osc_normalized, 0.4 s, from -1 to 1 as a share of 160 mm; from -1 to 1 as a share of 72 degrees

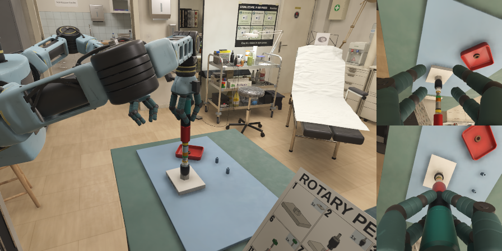R 529 -130 1123, 1 0 -100, 95 30 1, 6, tips 19 -11 131, 19 11 131, -19 12 131, -19 -12 131. L 469 100 1034, 13 -48 -87, 97 26 0, 36, tips 19 26 131, 19 -26 131, -19 -26 131, -19 26 131. Base. Camera 221 -753 1407, 41 81 -41, 89 -45 2

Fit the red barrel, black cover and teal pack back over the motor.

[-0.001, -0.002, -0.203, 0.000, 0.000, 0.000, 1.00, 0.000, 0.000, 0.000, 0.000, 0.000, 0.000, 0.000, 0.000, 0.000, 0.000, 0.000, 0.000, 0.000, 0.000, 0.000, 0.000, 0.000, 0.000, 0.36, 0.000, 0.000, 0.000, 0.000, 0.000, 0.000, 0.000, 0.000, 0.000, 0.000, 0.000, 0.000, 0.000, 0.000, 0.000]
